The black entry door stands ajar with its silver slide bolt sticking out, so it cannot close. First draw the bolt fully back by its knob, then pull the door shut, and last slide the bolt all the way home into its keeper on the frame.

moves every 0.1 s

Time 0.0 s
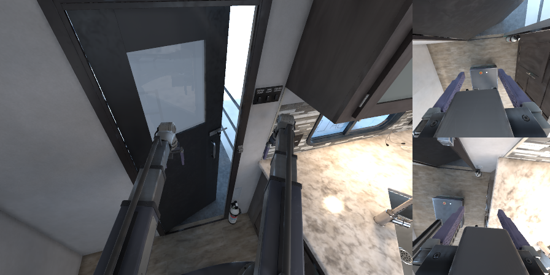C542 R593678408500600500597500524080e584615385 L459678395500600500597500524080e458615370

R499499499 L499499499
R499501499 L499501499
R499506499e500507500 L500506499e500507500
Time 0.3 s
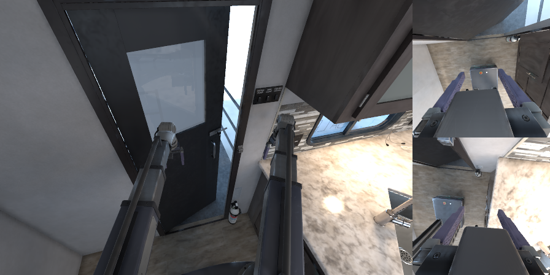C542 R593678408500600500597500524080e584615385 L459678395500600500597500524080e458615370

R499514500e500515500 L500514500e500515500
R500521500e500521500 L500521500e500521500
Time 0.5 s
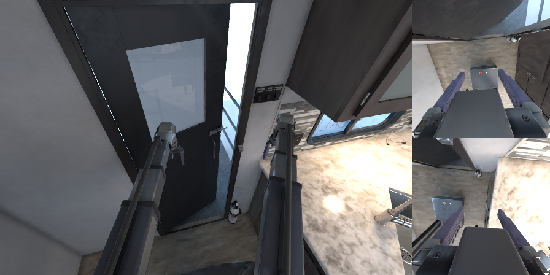C542 R593678408500600500597500524080e584616385 L459678395500600500597500524080e458616370

R500527500e500524500 L499527500e500524500
R500530499e500524500 L499530499e500524500
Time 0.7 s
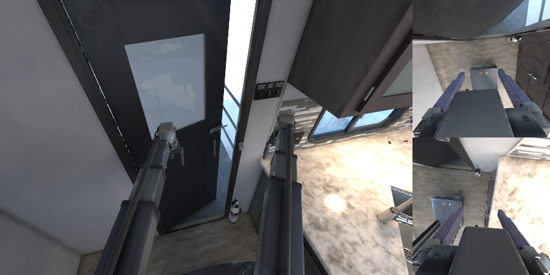C542 R593678408500600500597500524080e584615385 L459678395500600500597500524080e458615370

R499530499e500524500 L499530499e500524500
R499528499e500524500 L499529499e500524500
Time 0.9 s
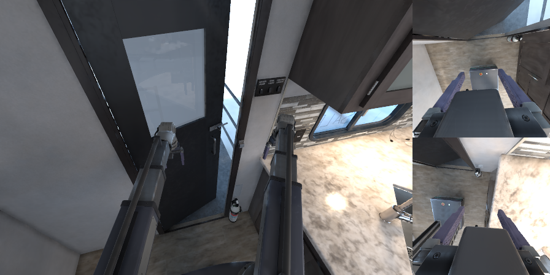C542 R593678408500600500597500524080e584615385 L459678395500600500597500524080e458615370

R499529500e500524500 L499529500e500524500
R499529500e500524500 L500530500e500524500
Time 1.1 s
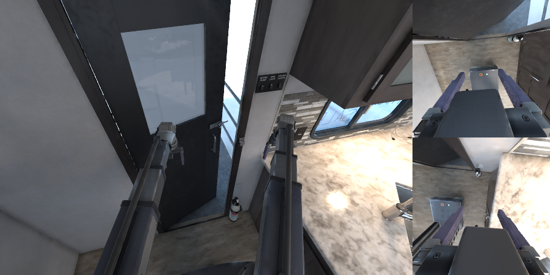C542 R593678408500600500597500524080e584615385 L459678395500600500597500524080e458615370

R499529499e500523500 L500529499e500523500
R499529499e500524500 L500529499e500524499
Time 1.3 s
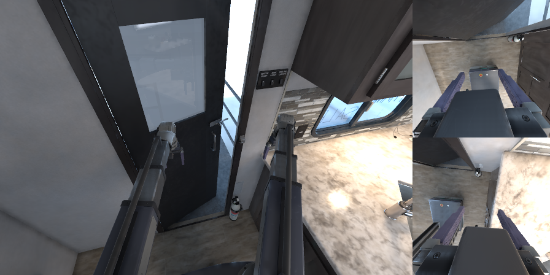C542 R593678408500600500597500524080e584615385 L460678395500600500597500524080e458615370

R500526499e500524500 L499527499e500524500
R500522500e500523500 L499522500e500523500
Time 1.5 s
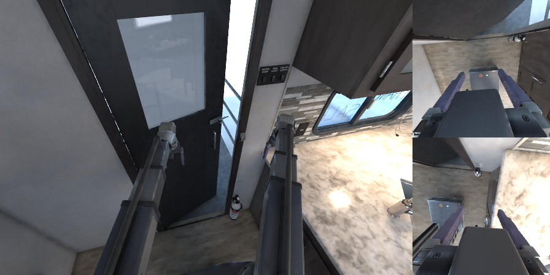C542 R593678408500600500597500524080e584615385 L460678395500600500597500524080e458615370

R500514500e500515500 L499514499e500515500
R499504499
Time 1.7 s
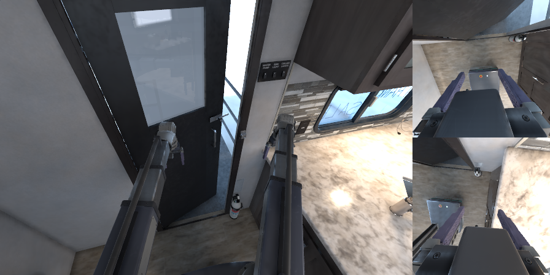C542 R593678409500600500597500524080e584616385 L459678395500600500597500524080e458616370

hold
hold
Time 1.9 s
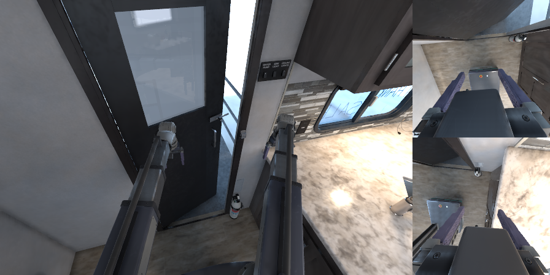C542 R593678408500600500597500524080e584615385 L459678395500600500597500524080e458615370

hold
hold
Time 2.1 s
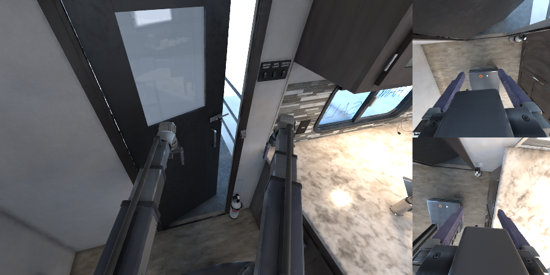C542 R593678408500600500597500524080e584615385 L459678395500600500597500524080e458615370

R489498501501499499500
R477498503502499498496
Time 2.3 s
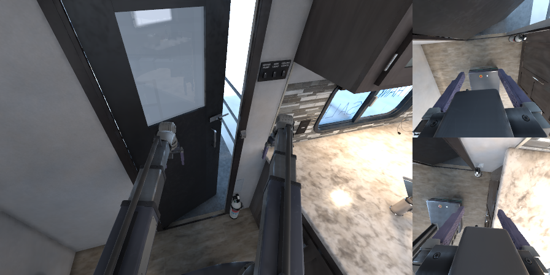C542 R590678409501600501597499524080e582615385 L459678395500600500597500524080e458615370

R463498506502498498500
R455498508503497497494 L499499500
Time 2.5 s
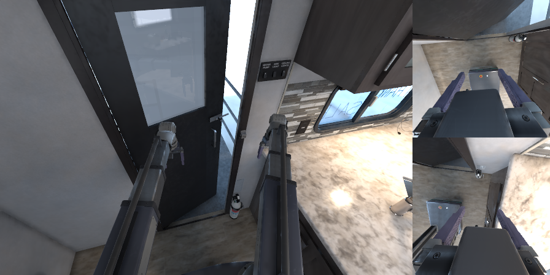C542 R582678410502600502597497525074e576615385 L459678395500600500597500524080e458615370

R449498510503497497500
R448498511504497497497
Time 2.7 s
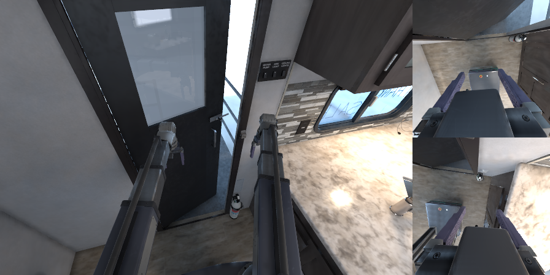C542 R572678413505600504596494527072e566615385 L459678395500600500597500524080e458615370

R447498514504497497500
R447497516504496496497
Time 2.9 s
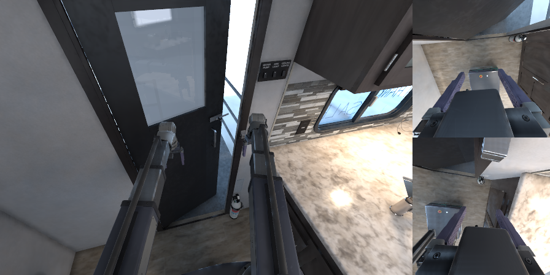C542 R562678416507599507595491529069e556615386 L459678395500600500597500524080e458615370

R449497520504496496500
R450497524505496497496
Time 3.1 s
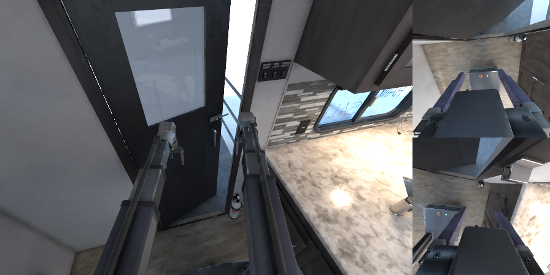C542 R554677419509599510594488531068e546615388 L459678395500600500597500524080e458615370

R453496529505495497500
R456496533505495496497
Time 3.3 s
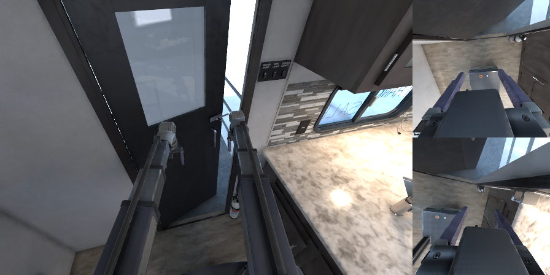C542 R543677426512598514592484535062e537615391 L459678395500600500597500524080e458615370

R461496539505495496500
R467495545506495496496
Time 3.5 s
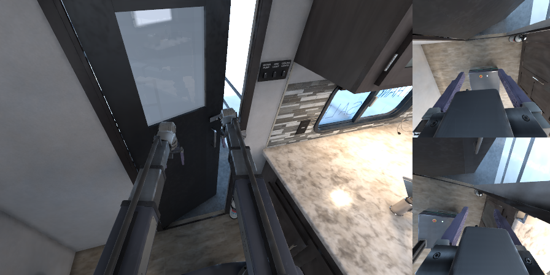C542 R535676435514597518591480537058e529615397 L459678395500600500597500524080e458615370

R476495550506495497500
R483495552505495497497
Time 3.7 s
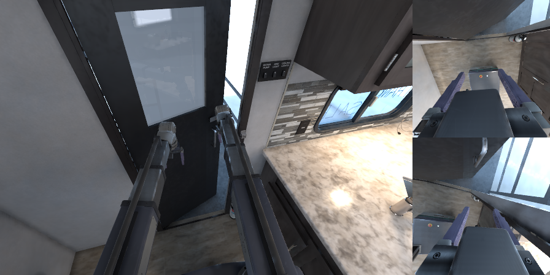C542 R532676442516596521589477539057e524615404 L459678395500600500597500524080e458615370

R491495554505495497500
R497494554505496497500
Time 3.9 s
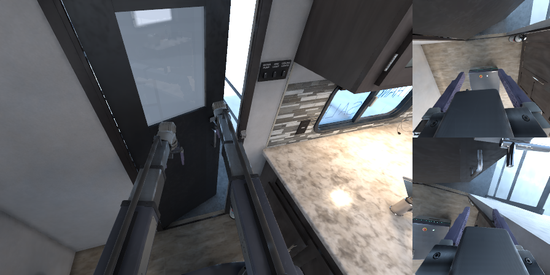C542 R529675456517595526587473541054e521615413 L459678395500600500597500524080e458615370

R502495547504497497500
R504495539503497498500
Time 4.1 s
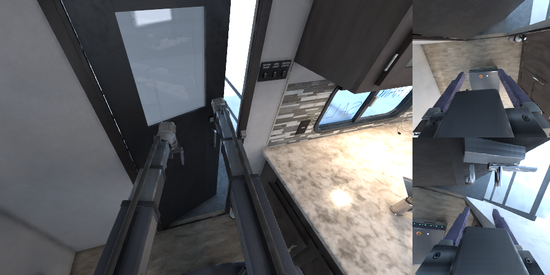C542 R530674463519594528586470542054e520615421 L459678395500600500597500524080e458615370

R504496528503498499500
R504496519502498499497
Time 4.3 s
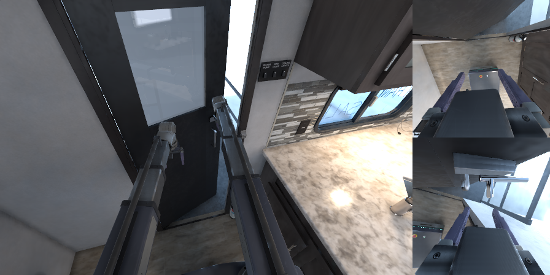C542 R531674471519593530585469543054e521615426 L459678395500600500597500524080e458615370

R502497509501499499497
R501498503
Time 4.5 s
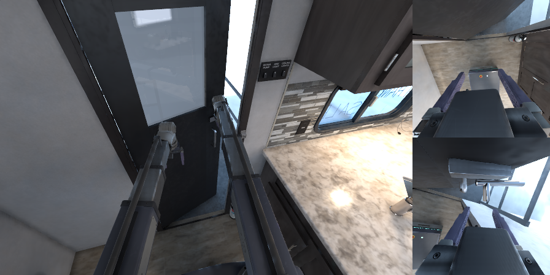C542 R531674472519593531584468544054e521615428 L459678395500600500597500524080e458615370

R500498499500500500497
hold
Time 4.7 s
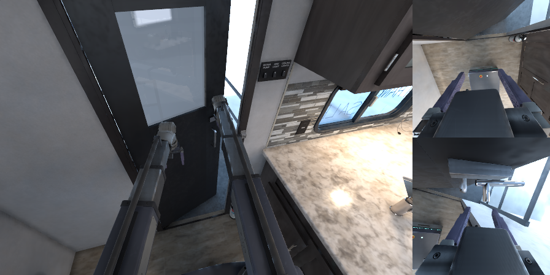C542 R531674473519593531584468544051e521615428 L459678395500600500597500524080e458615370

R500498499
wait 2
R498498506500500500494
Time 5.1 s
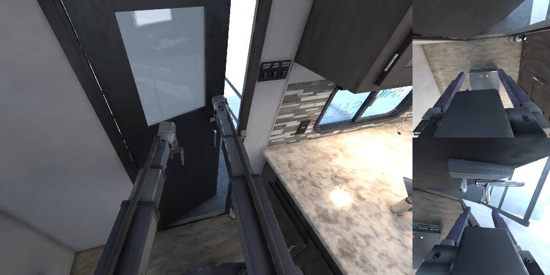C542 R531674473519593531584468544051e521615428 L459678395500600500597500524080e458615370

R495498514500500500484
R493499519
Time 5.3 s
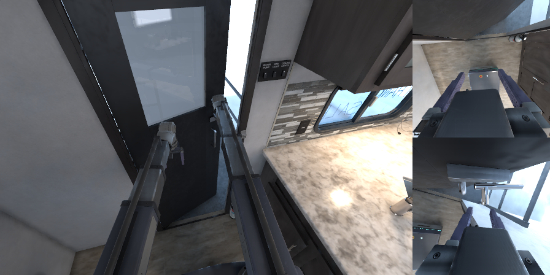C542 R530674475519593531584468544037e520615431 L459678395500600500597500524080e458615370

R492499519500500500492
R493498516
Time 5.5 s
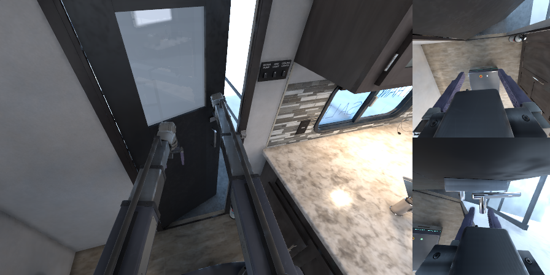C542 R529674479519593531584468544029e519615435 L459678395500600500597500524080e458615370

R494498512
hold
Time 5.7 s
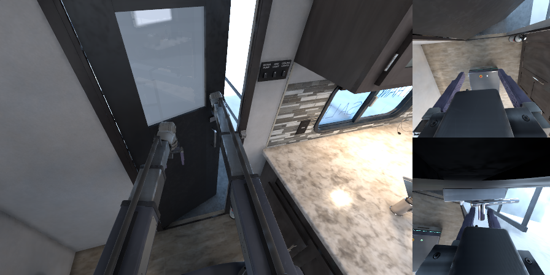C542 R528674482520593531584468544029e518615438 L459678395500600500597500524080e458615370

hold
R499498499500500500472
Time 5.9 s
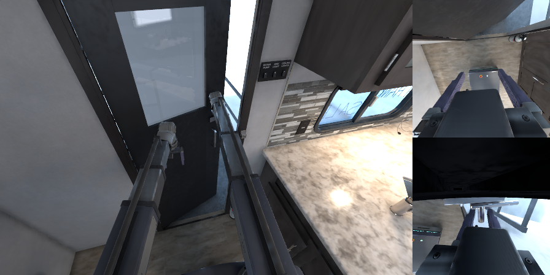C542 R528674483520593531584468544029e518615438 L459678395500600500597500524080e458615370

hold
hold
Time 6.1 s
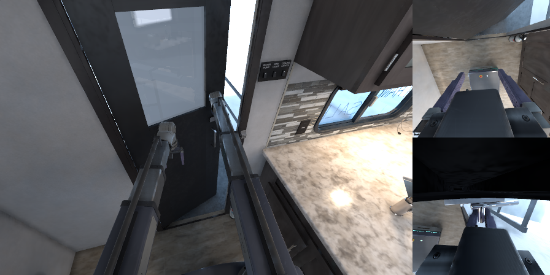C542 R527674483520593531584468544016e518615438 L459678395500600500597500524080e458615370

hold
hold
R494499495
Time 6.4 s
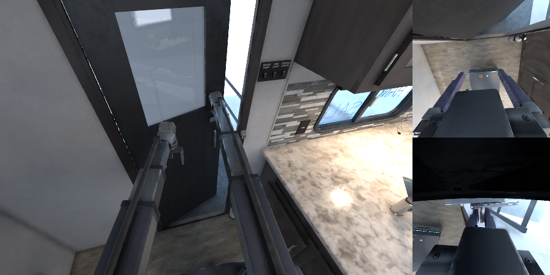C542 R527674483520593531584468544014e518615438 L459678395500600500597500524080e458615370

R488499491
R479499486
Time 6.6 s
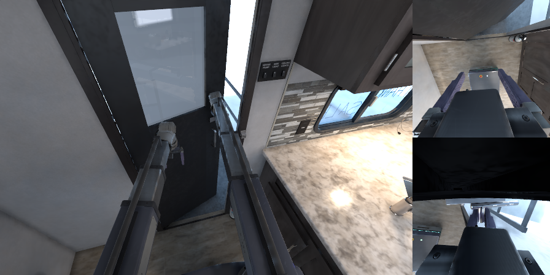C542 R527674482520593531584468544014e517615437 L459678395500600500597500524080e458615370

R474498484
R474498485 L499499499
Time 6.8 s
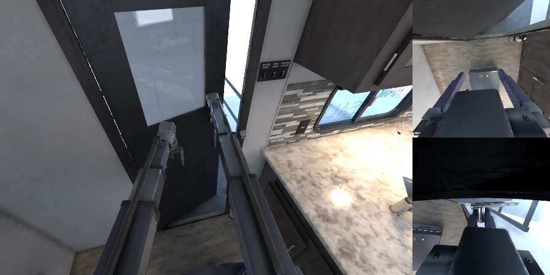C542 R523674480520593531584468544014e513615435 L459678395500600500597500524080e458615370

R478499487
R482499490
